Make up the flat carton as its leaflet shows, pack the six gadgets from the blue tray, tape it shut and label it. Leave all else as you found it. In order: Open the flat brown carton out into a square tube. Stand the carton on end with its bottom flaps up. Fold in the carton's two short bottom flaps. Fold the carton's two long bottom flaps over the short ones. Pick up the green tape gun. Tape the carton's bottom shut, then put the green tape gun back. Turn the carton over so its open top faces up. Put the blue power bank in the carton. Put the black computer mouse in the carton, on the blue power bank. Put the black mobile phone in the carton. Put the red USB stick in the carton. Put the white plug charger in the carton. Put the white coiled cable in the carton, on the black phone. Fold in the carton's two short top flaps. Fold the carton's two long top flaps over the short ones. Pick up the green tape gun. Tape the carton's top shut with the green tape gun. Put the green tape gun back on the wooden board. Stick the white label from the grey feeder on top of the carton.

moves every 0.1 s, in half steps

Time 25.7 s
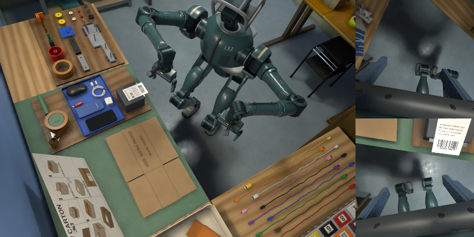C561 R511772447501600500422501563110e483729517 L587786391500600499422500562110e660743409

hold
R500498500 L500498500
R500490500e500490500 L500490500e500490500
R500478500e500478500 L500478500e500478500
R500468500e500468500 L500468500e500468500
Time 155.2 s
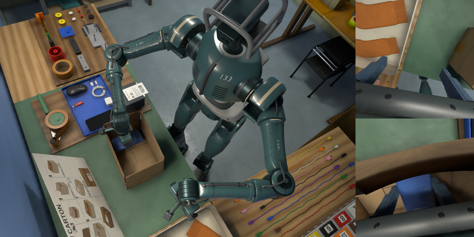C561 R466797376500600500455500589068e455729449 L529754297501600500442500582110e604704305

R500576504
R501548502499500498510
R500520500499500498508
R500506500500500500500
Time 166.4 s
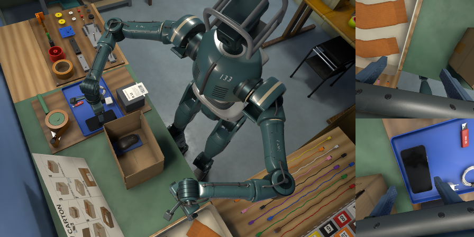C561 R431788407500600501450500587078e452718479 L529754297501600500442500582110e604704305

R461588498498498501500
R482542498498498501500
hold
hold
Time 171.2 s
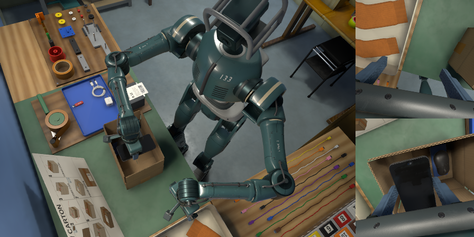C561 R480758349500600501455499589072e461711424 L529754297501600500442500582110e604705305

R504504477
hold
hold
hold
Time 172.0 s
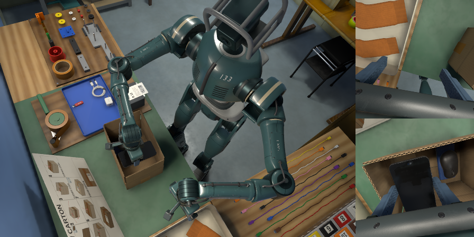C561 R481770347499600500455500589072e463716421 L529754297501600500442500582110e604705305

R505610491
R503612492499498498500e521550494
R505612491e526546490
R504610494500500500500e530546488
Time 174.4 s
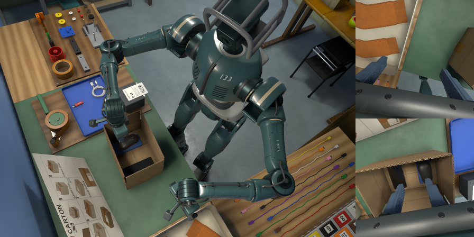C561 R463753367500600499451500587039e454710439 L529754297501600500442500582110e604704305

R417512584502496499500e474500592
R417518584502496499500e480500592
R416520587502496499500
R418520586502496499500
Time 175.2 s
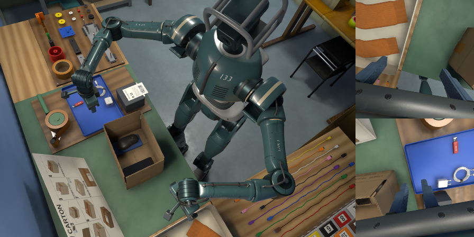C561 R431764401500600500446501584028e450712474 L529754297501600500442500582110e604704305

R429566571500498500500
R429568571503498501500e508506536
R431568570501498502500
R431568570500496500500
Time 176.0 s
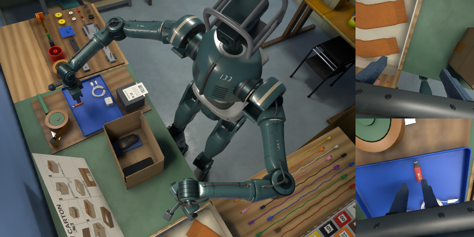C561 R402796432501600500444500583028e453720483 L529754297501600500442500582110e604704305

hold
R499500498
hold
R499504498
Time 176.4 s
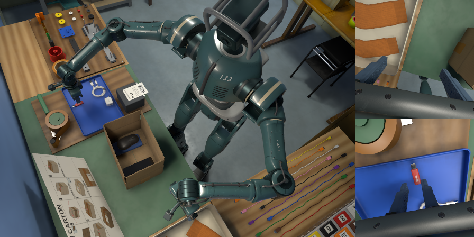C561 R401797432500600500444500583028e453720482 L529754297501600500442500582110e604704305

R495526498
R491550499
R494556500
R496548501500500500480
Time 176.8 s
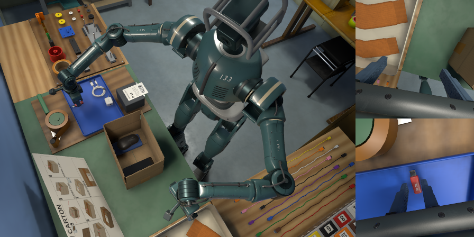C561 R400807432500600500444500583027e453724478 L529754297501600500442500582110e604704305

R498528501
R500508500
hold
R500496500
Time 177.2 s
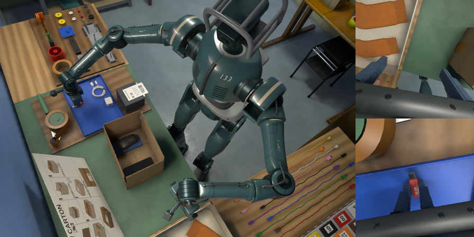C561 R400809432500600500444500583017e454726477 L529754297501600500442500582110e604704305

R500470500
R502442499500498500500
R513426490500492500500e497460529
R530422477500486500500
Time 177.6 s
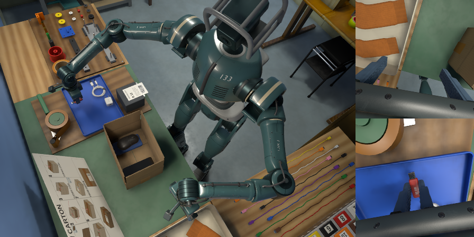C561 R401798431500600500442500581017e453721481 L529754297501600500442500582110e604704305

R548420464500478500500
R561418454499472498500
R566416450501470497500
R566416450502468499500
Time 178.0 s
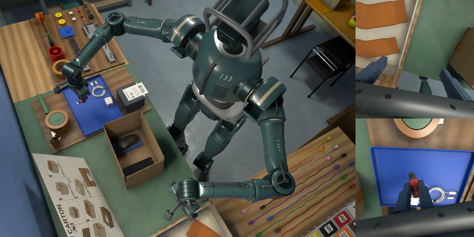C561 R415778420500600500425500566017e453715485 L529754297501600500442500582110e604704305

R567420447500468500500
R569426447499466498500
R578444441499462498500e492484473
R584464436500460500500e491490461
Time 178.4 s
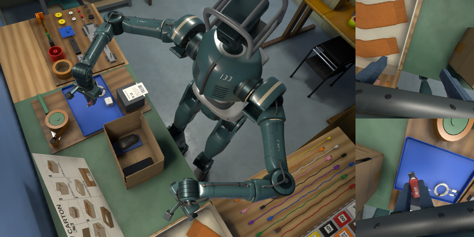C561 R430764408499600500410500544017e452711482 L529754297501600500442500582110e604704305

R589476432502458499500e491498450
R590482430501456497500e492502441
R592486429499454498500e494500436
R594486428499454498500
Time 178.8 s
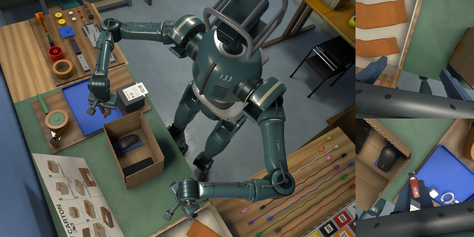C561 R450760393500600500401500512017e450711470 L529754297501600500442500582110e604704305

R593488431500456500500
R592492429500456500500
R592494429500456500500
R594496428499456498500e517500412
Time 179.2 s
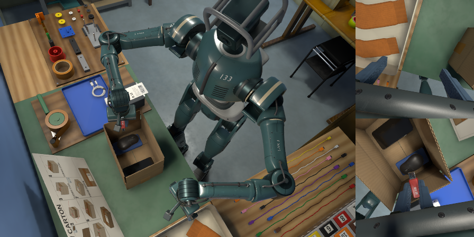C561 R470758377500600500402500478017e451712452 L529754297501600500442500582110e604704305

R594498428499454498500e523494407
R587498433500458500500
R553500460500474500500
R518500486
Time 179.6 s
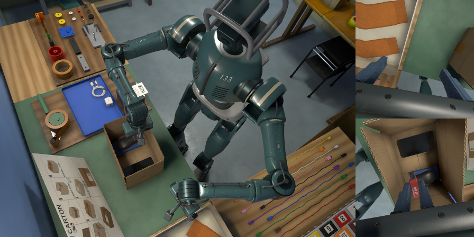C561 R485758366500600501411500455017e455711435 L530754297501600500442500582110e604704305

hold
hold
hold
hold
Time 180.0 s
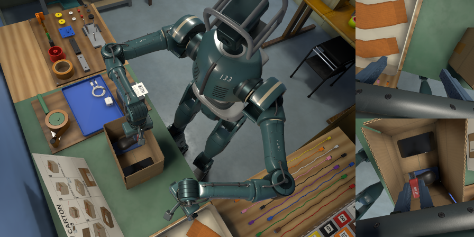C561 R485758366500600500411500455017e455711435 L529754297501600500442500582110e604704305

R496542501
R494586500
R496610501
R498614501
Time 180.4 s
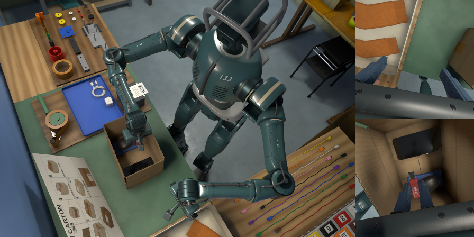C561 R484776366500600501410500455017e456719436 L529754297501600500442500582110e604704305

R500616500
R500616500e515546500
R502618499
R500610500
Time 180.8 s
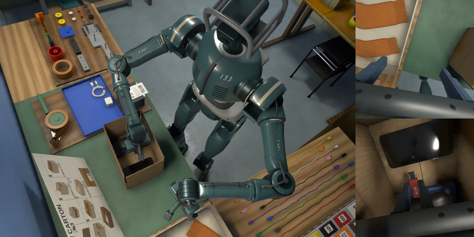C561 R484802366500600501410500456017e460730436 L529754297501600500442500582110e604704305

R501582502
R501550502498498501510
R500522500498498501508
R500506500500500500500
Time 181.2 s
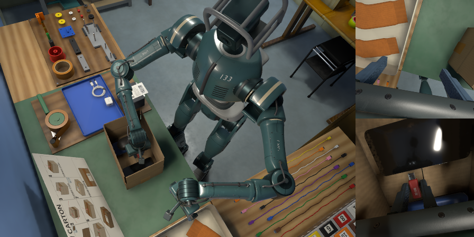C561 R484812366500600500411499455025e463736435 L529754297501600500442500582110e604704305

hold
R500492500
R499460498
R499420498
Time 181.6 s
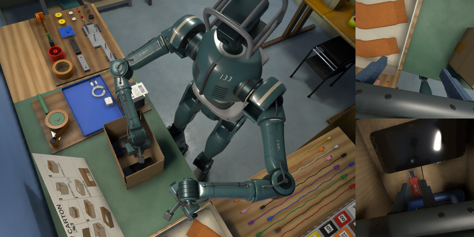C561 R484806366500600500411500455025e462734436 L529754297501600500442500582110e604704305

R500394500
R500384500e477444503
R500382500e480438497
R500380500
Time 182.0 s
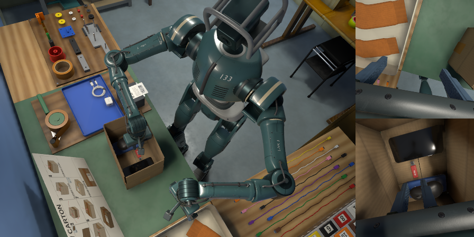C561 R484781366500600500411500455025e457723436 L529754297501600500442500582110e604704305

R499382503
R495384509500502500516
R486404536
R475428566500502500500
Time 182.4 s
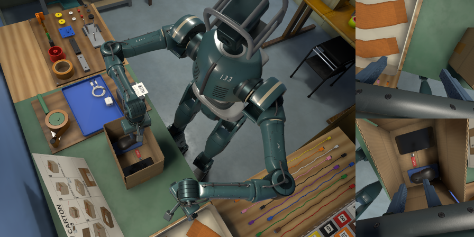C561 R483758371500600499410499456039e454712439 L529754297501600500442500582110e604704305

R460462589502502499500
R449492598502502499500
R443514600502502499500
R440524597e495498616
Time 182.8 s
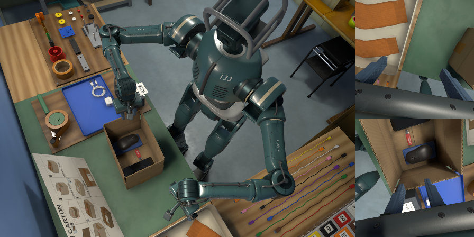C561 R472756392500600500410500457041e449711461 L529754297501600500442500582110e604704305

R437534596502502499500
R438540593
R441556586500502500500
R445568578500502500500
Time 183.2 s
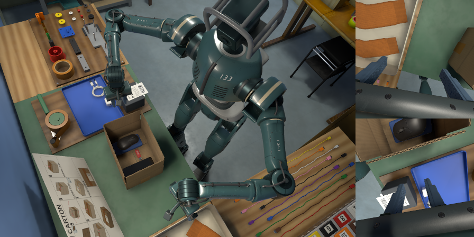C561 R458767412500600500409500458041e452711485 L529754297501600500442500582110e604704305

R446576575
R445576573
R445578573500502500500
R446580571
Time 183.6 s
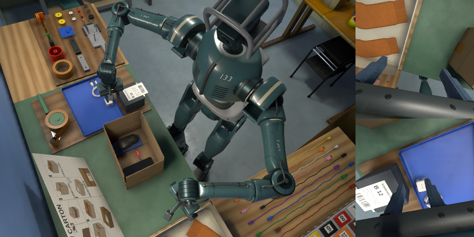C561 R447784428500600500409500459041e458712500 L529754297501600500442500582110e604704305

R452582562
R462580552
R478552530
hold
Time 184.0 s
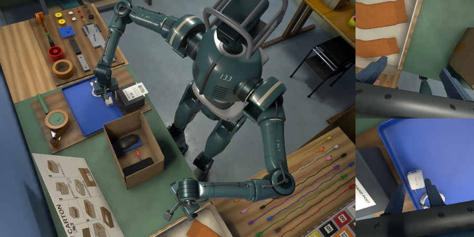C561 R440798437500600500409500460041e461713504 L529754297501600500442500582110e604704305

R500500500
hold
hold
hold
R496518500500498500507
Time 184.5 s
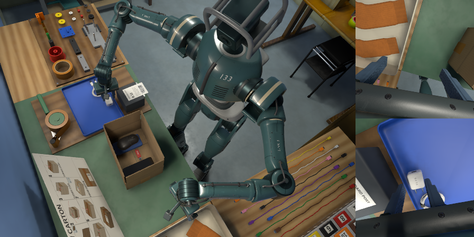C561 R440797437500600500409500460041e461713504 L529754297501600500442500582110e604704305

R492534501
R494536500
R496528500
R491516495
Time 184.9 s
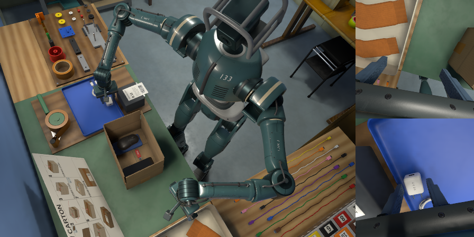C561 R438804437500600500409500459048e460716502 L529754297501600500442500582110e604704305

R484506493
R489506494
R497512499
R503516501e495498493
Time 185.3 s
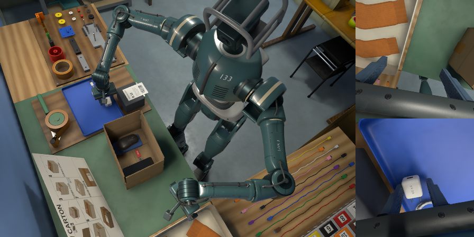C561 R436806436500600500409500459048e459717500 L529754297501600500442500582110e604704305

R503516503500500500476e494496491
Re499500498
hold
hold
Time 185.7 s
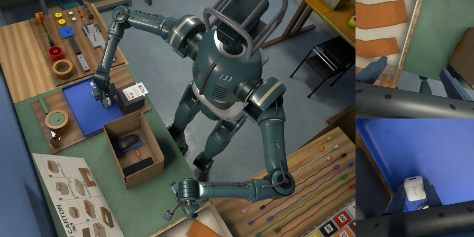C561 R437808436500600500409500459035e459717499 L529754297501600500442500582110e604704305

R500502500
hold
R500496500
R500472500
R501442497
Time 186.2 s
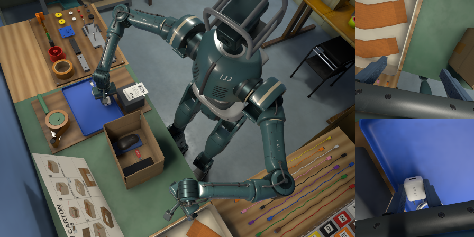C561 R437804436500600500409499459035e459716500 L529754297501600500442500582110e604704305

R507426486500508500500
R515420473500516500500
R523414456502526499500
R529410443500534500500
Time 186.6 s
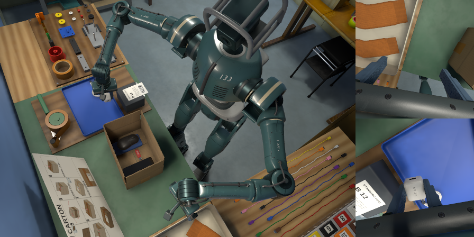C561 R441786429500600500404500472035e459712501 L529754297501600500442500582110e604704305

R533410437500536500500
R533412437500536500500
R534418433500540500500
R537428430500542500500e476490434
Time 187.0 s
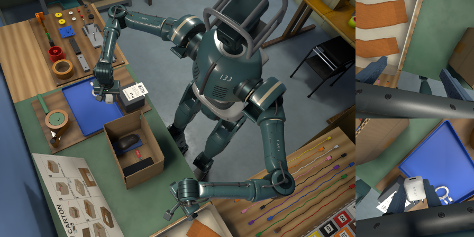C561 R448768415500600500400500501035e455711492 L529754297501600500442500582110e604704305

R542448421500546500500
R547468412498552501500
R548480410498554501500
R548482410498554501500
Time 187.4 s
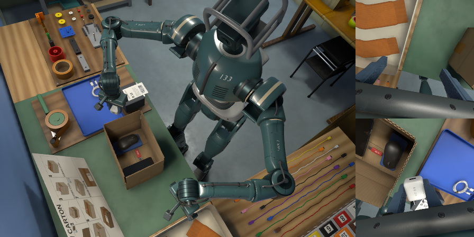C561 R458760396500600500407500538035e450711474 L529754297501600500442500582110e604704305

R549486407498556501500
R549488407498556501500e505500395
R551490407500556500500e511498399
R551494407498556501500e519502402
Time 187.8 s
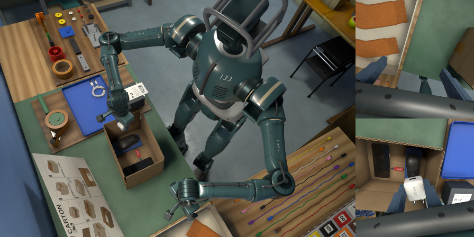C561 R469758376500600501431500572035e451712451 L529754297501600500442500582110e604704305

R549498407498556501500e526502403
R546498415498552501500
R529498448498532501500
R510498481
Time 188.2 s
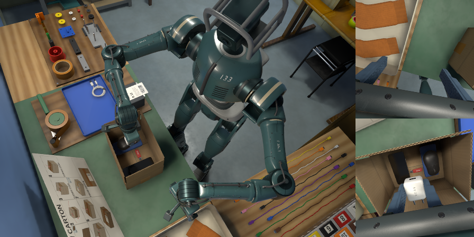C561 R477758361500600500455500589035e456712434 L529754297501600500442500582110e604704305

hold
hold
R501502502500500500500
hold
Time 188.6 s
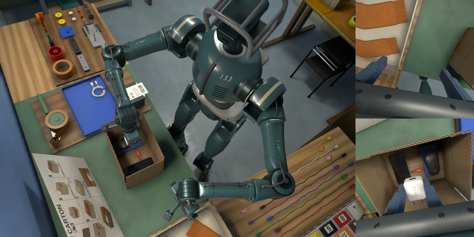C561 R477758362500600500455500589035e456712434 L529754297501600500442500582110e604704305

R496522500
R489562494
R483596490
R480610488
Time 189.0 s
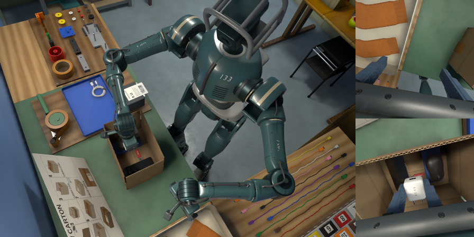C561 R474773360500600500455500589035e457718434 L529754297501600500442500582110e604704305

R481614490e514544497
R484614493
R490614496
R495616498
